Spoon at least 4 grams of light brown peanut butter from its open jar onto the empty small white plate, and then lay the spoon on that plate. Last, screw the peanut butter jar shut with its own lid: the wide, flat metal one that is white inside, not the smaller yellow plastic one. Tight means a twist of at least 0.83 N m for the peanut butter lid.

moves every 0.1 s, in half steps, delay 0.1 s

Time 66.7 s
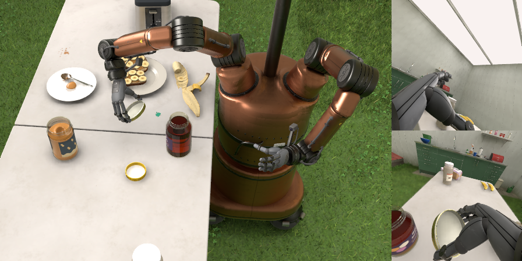C548 R460797540559580487462513408081t513490603i518585604m503586605r490583602e504724551 L552788489401487508500554584081t513528592i518393592m503393593r489392590e626743521

R559442457500516466500 L440502531481506519500
R561450458500518466500 L440502531481506519500
R561460458502518467500 L437502531480506517500
R561470458502516467500 L437502531480506517500e469558485
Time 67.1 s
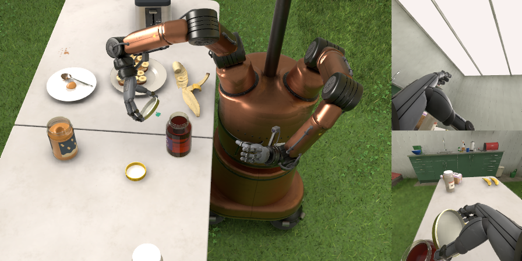C548 R474785531574564479455524414081t513491603i518585604m503586605r489583602e515718551 L539788495404476515495565575081t513528592i518393592m503393593r489392590e615753517

R558484458502516467500 L435502534481506519500e480570483
R557496460501518468500 L434502533480506520500e478574486
R557506460499518467500 L431502533481506519500e462566494
R558516461501518468500 L435506531484506515500e452556502
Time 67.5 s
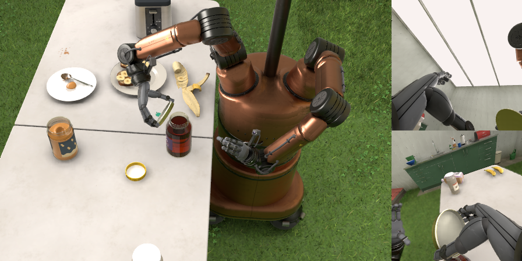C548 R487783521584545469451537421081t513491603i518585604m503586605r489583602e523717550 L525788503409465523488575566081t513528592i518393592m503393593r489392590e609768514

R558524461501518468500e530508483 L439510529488504509500e447540508
R561526461501518468500 L440514528495502504500
R547520470502514474500 L453512523
R522508487501508488500 L477506511
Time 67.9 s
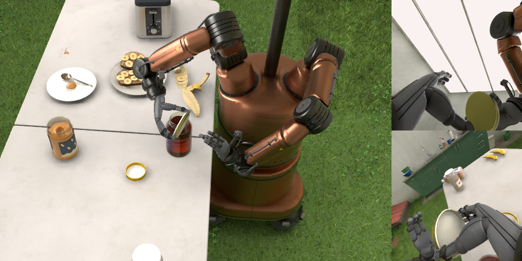C548 R499788513587526459451548427081t513491603i518585604m503586605r489583602e529718547 L512790508411462527486577562081t513528592i518393592m503393593r489392590e599775516

hold
R500500500
L502500501
L489496505500500503500t500497502i500501501r500503503
